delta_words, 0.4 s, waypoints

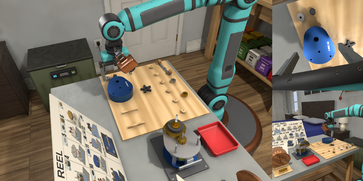R -107 561 740, 0 100 -1, 94 0 33, 110. Camera 1510, -3 66 75, 100 4 0

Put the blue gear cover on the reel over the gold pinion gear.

R left 1 down 73 away 2 tipaway 1 cw 1
